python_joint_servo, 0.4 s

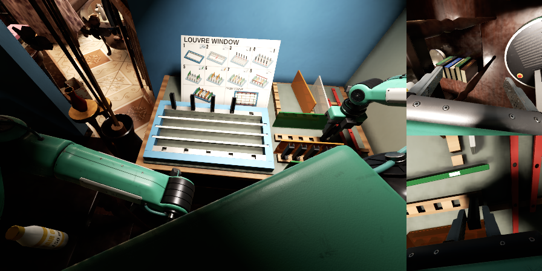R joints 39 101 -79 100 93 -50 28, 324 -672 91, -1 1 -100, -49 -87 0, 29. L joints 77 4 -120 123 -111 100 -98, 298 65 90, 16 46 -87, -66 -61 -44, 110. Torso joints 794. Base. Head -24 56. Camera 120 -32 713, 52 -22 -83, -40 -92 0
right.servo_j([0.675, 1.758, -1.372, 1.746, 1.619, -0.873, 0.493])
right.gripper.move(0.029)
left.servo_j([1.342, 0.076, -2.099, 2.149, -1.937, 1.751, -1.703])
left.gripper.move(0.110)
torso.move(0.794)
base.move(0.000, 0.000, 0.000)
head.move(-0.411, 0.969)

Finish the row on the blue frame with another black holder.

right.servo_j([0.674, 1.760, -1.374, 1.749, 1.615, -0.863, 0.497])
right.gripper.move(0.000)
head.move(-0.412, 0.968)
